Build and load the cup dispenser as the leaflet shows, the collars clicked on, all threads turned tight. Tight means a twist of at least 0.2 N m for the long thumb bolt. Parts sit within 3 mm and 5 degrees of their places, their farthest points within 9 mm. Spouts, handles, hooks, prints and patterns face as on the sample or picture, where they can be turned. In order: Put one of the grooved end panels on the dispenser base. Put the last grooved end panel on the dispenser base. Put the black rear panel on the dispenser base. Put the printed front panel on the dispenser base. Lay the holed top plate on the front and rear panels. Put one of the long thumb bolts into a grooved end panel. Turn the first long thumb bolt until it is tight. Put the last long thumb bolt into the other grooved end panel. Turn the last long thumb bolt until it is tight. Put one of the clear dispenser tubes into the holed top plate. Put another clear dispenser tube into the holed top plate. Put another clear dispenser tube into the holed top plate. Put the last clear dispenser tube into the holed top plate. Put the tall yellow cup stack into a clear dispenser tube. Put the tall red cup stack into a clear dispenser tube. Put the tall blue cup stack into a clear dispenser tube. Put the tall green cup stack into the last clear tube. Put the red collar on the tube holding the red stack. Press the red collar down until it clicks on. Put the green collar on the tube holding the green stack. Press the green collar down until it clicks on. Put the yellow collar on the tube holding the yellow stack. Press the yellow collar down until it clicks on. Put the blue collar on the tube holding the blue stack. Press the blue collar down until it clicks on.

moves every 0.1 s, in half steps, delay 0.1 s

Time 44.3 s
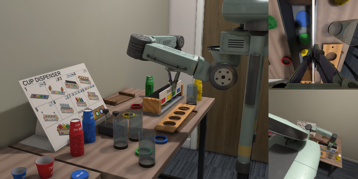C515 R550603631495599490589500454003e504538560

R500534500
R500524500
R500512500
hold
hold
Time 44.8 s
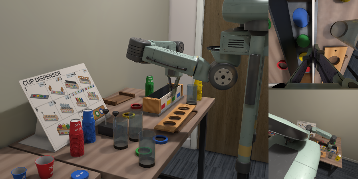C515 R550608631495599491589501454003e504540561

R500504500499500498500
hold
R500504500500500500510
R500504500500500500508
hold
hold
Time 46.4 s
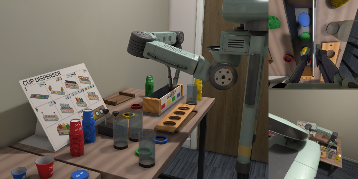C515 R550591631495599491589500454014e506532559

R500470500e503494500
R500488500
hold
R500500500
hold
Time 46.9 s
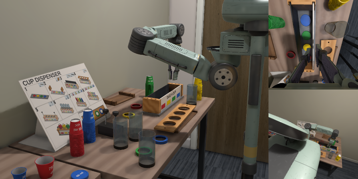C515 R550586631495599490589500454014e506531559

B499500500
B490499500
B475498500
B461497500
B456496499
B460496499
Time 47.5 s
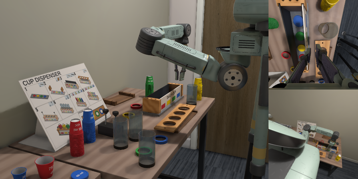C515 R563586626495599490589500454014e519531554

B474497500
hold
hold
hold
hold
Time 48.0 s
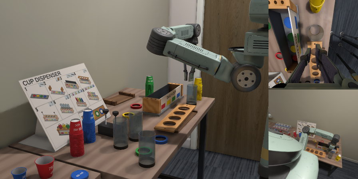C515 R569586624495599490589500454014e526531552

hold
hold
R493504488500500500540
R489508471502500499540
R477516445503498498540
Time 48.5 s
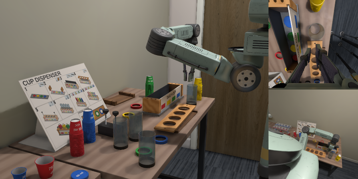C515 R568586621495599491589500454019e524531549

R468524422503498498540
R459528404504498499540
R456530393506498498540
R455532392505498496540
R456534393505498496540
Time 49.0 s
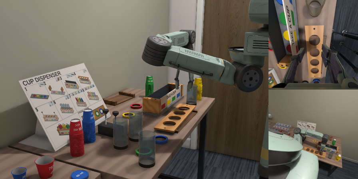C515 R558594596497600496590501456062e521539517

R459546401505498496540
R466558416505498496535
R475568442
R486564468500498500500e512548459
R496548488e502534486
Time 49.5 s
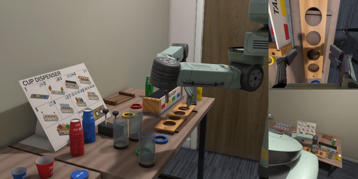C515 R550609577500600500591500458105e527554490

R498532497e499520496
R498514501e498502501
R500504500
hold
hold
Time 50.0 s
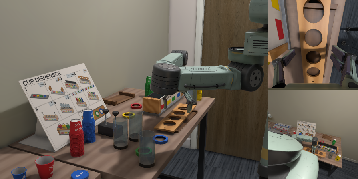C515 R550613577500600500591500458105e527556490

R500510500
R500522500
R502530499502500499500
R500534497
R499530498
R500520500500500500473
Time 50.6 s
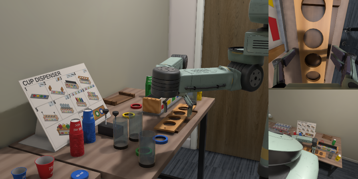C515 R550620576500600500591500458105e527560489

R500508500
R500502500
hold
hold
hold
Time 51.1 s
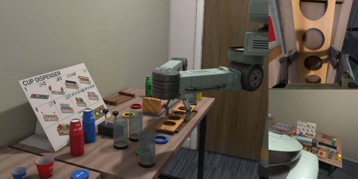C515 R550621577500600500591500458089e527560489

hold
hold
hold
hold
R500484500
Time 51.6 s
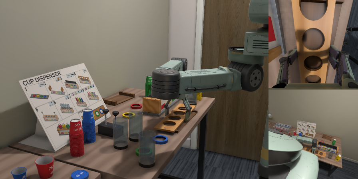C515 R550621577500600500591500458089e527560489

R500460500
R500424500
R500394500
R499374506
R497378517
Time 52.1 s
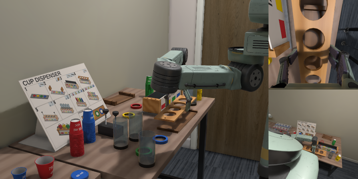C515 R550603577500600501591500458089e528549489

R489418560499502498500
R478462605e463470612
R473496632
R474508633501502502500
R473510636502504503500
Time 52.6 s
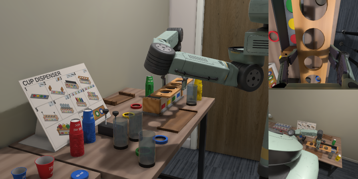C515 R545589599501600499590499457089e521540517

R473512632
R476520622503502500500
R481528596503502500500
R488536558
R495540526
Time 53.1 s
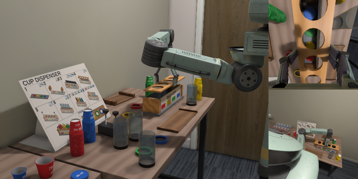C515 R539594629501600499589499455089e520542542

R498534507
R498522501
R500510500
hold
hold
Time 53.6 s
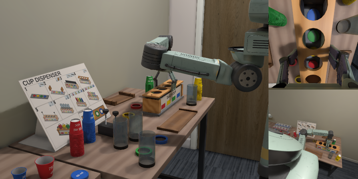C515 R539601630500600500589500455089e519545542

R500500500
R500500500500502500500
R499504498
R499510498
R499514498
R499514498
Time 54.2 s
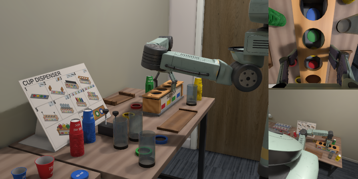C515 R539602630500600500589500454089e519546542

R500508500
hold
R500502500500500500500
hold
R500504500500500500510
R500504500500500500508
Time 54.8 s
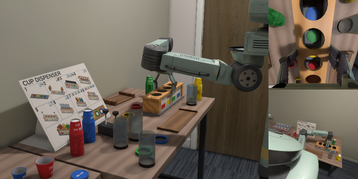C515 R539603630500600500589500454089e519546542

hold
hold
hold
hold
hold
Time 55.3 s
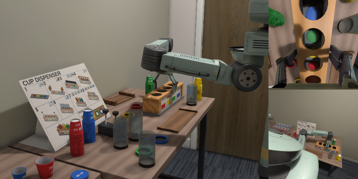C515 R539604630500600500589500454097e519546542

hold
R500482500
R498464497500500500460
R487440479500496500460
R474430457500490500460
R456448426500482500460
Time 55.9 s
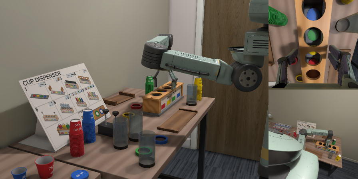C515 R537595627500600501590500456086e520541537

R441478399500476500460e500498396
R436494389499472498467e505508385
R433496388499470498500e513508389
R430494385498468501500
R433496385498470501500
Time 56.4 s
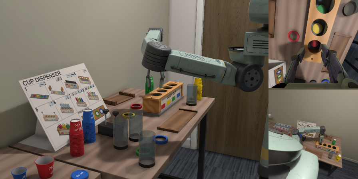C515 R521589600500600501598500478042e522541507

R433496388497470500500
R432496386499470498500
R433496388500470500500
R432494386498470501500
R432494386497470500500e543494434
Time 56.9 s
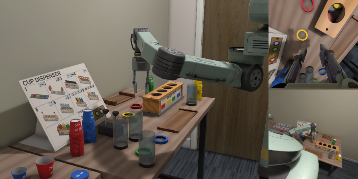C515 R503588570500600501600500506041e532543483

R433496385497470500500e549472442
R437496390498472501500e547476448
R436494393498472501500
R443496405498476501500
R454496427498484501500
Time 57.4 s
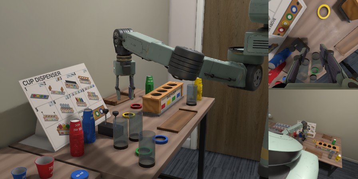C515 R486586540500600500595500533041e543540471

R470498452498492501500
R482498469500496500500
R492500486
R498500497
R500500503498500501500
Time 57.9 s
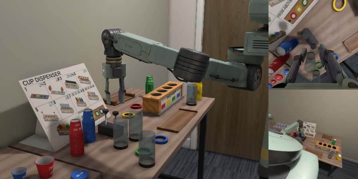C515 R480586530500600500592499538041e544540469

hold
R500502500
R500514500
R500530500
R500544500
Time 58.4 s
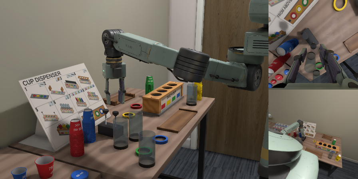C515 R480588531500600500592500538041e544541469

R500550500
R502542499
R500528500500500500473
hold
R500504500
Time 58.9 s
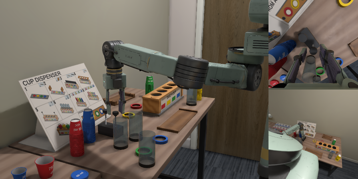C515 R480598530500600500592500538038e544546468

hold
hold
hold
hold
hold
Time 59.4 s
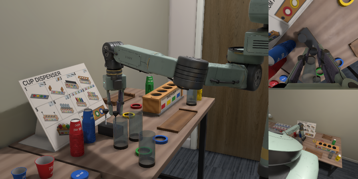C515 R480598530500600500592500538024e544546468

hold
hold
R500486500
R500470500
R500454500
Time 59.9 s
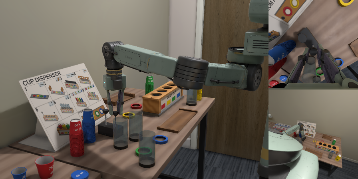C515 R480596530500600500592500538023e544544468

R501446502
R501426502500498500500
R506414508500490500500
R520428535500464500500
R539454563501438502500
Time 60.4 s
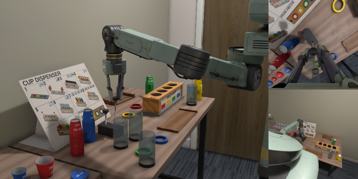C515 R481578532500600500590500544023e544534471

R550476578501420502500
R553488583503412500500
R553494583502410499500e487480529
R554496584502408499500e478494531
R552494584504408499500e474502532
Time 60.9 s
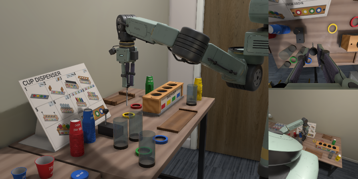C515 R494573553499600500535501593023e542526479

R554494584504406499500e471502539
R554494584503408500500e472496543
R552494584503408500500e469498550
R552494584504408499500e470498554
R552494581504410499500e473496557
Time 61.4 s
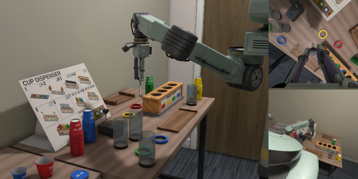C515 R508571575497600501454498589023e535525491

R550494578503416498500e474496559
R545496568503428498500e477498554
R530508548503450498500e486500535
R516518525503474500500e493500515
R506520508503488500500e496504505
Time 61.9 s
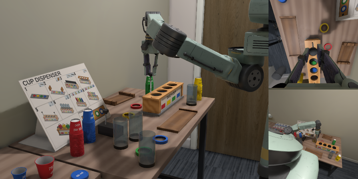C515 R519572592497600502411497546023e530524502

R501516502
R499510498500498500500
hold
hold
hold
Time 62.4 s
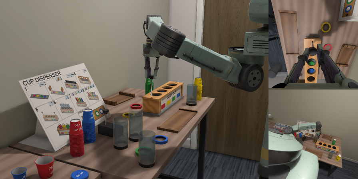C515 R520574593497600502409496542023e530525502

hold
R499508498
R499516498499500498500
R499520498
R500522500498500501500
R502532499
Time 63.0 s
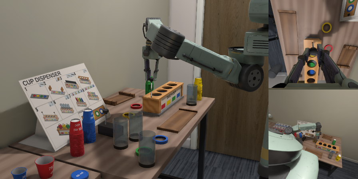C515 R519578592497600501409497542023e529526502

R502542499
R500550500
R500554500
R500554500
R500546500
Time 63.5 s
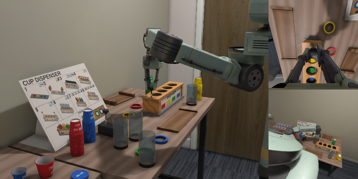C515 R519592592497600501409497542023e527531501

R500534500e492524499
R500520500e494518499
R500510500e497508500
hold
hold
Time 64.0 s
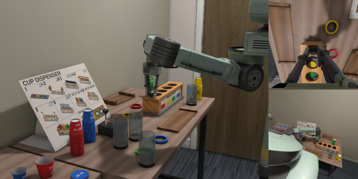C515 R519596592497600501409497542023e526534501

hold
R497504500499550498500
R497504500497598500500
R497504500497618500500
R498504501497618500500
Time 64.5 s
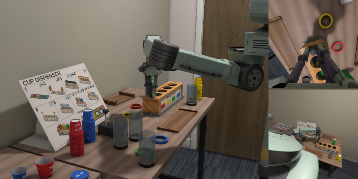C515 R519596592498600502446498584023e525539501

R498504501497620500500
R498504501497620500500e489538508
R498504501497622500500
R498504501497622500500
R498504501497622500500
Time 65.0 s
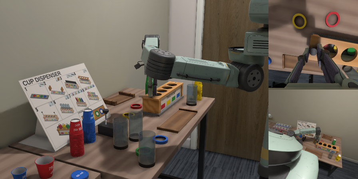C515 R519597592500600501550500586023e522547503

R498504501500620500500
R498504501500622500500e498510507
R500504503500620500500e500496503
R500504503500622500500
R500504503500624500500
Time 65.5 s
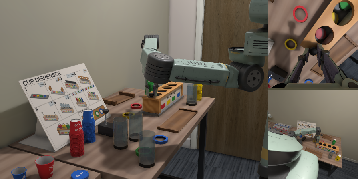C515 R519597593500600500600500495023e522549504

R501504502500622500500e501494502
R501504502500622500500e502490496
R500504500500620500500
R500504500500620500500
R500504500502620499500e503490498
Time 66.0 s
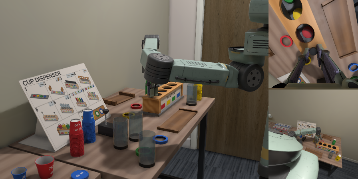C515 R519597593500600500542500409023e521551504

R500504500502622499500
R500504500500622500500
R500504500500622500500e497514500
R500504500500622500500e502490496
R500504500500620500500
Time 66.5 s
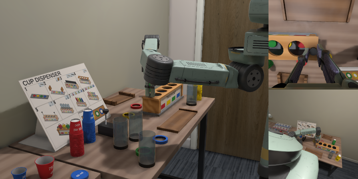C515 R519597593500600500438500422023e522549504

R499504498502622499500
R499504498502612499500
R499504498500574500500
R500504500500530500500
hold
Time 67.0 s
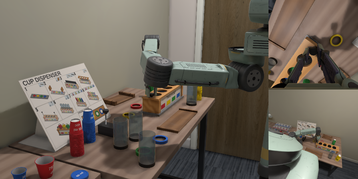C515 R519597592500600500401500486023e521553504

hold
R500504500500500500510
R500504500500500500508
hold
hold
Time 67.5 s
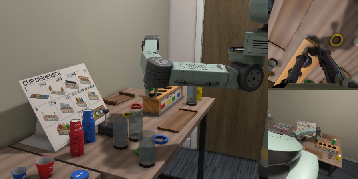C515 R519597592500600500401500487031e521553504

R500498500500492500500
R500500500500450500500
R500500500500406500500
R500500500500382500500
R500498500500380500500
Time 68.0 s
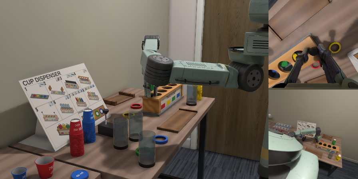C515 R519597592500600500424500434031e522550503

R501500502500380500500
R501500502499376498500
R498500501500378500500e509462498
R498500501500380500500
R500498500500376500500
